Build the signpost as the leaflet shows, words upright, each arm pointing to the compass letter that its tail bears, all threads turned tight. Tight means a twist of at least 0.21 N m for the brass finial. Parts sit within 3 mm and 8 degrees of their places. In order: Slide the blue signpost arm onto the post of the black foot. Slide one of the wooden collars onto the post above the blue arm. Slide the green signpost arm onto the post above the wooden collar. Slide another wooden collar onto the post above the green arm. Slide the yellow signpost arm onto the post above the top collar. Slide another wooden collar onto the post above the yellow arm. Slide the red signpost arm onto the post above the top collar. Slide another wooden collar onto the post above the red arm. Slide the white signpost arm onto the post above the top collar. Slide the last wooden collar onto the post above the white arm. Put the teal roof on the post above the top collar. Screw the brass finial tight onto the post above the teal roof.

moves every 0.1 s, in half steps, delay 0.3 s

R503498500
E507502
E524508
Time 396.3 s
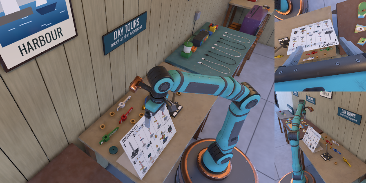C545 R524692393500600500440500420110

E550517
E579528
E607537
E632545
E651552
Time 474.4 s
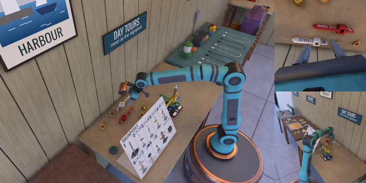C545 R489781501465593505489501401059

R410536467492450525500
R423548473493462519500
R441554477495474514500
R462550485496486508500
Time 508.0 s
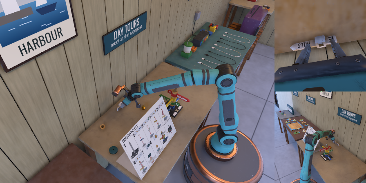C545 R480795508460588526446500416060

hold
R502496501
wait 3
R498514503
R496530505
R492540507
R494532505
R496520505
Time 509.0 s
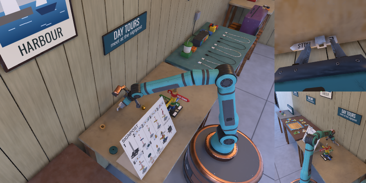C545 R479797508460588526446500416060

hold
R502500501
hold
R503498500499500502460
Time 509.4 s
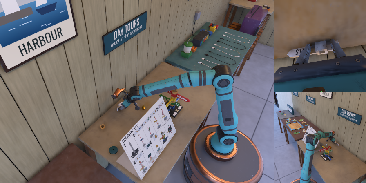C545 R478803509460588526446500416060

R503496500499500502460
R502496501500500500460
R502496501500500500467
hold
hold
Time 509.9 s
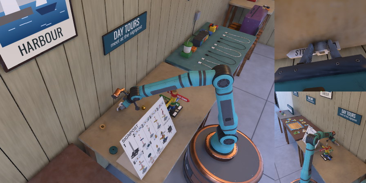C545 R478803509459588526446500416033

hold
hold
R504470501
R510440500
R532412501
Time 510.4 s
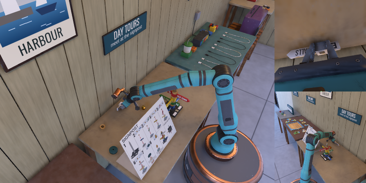C545 R478803509459588526446500416033

R556404504
R585398506
R605398506500498500500
R618402506
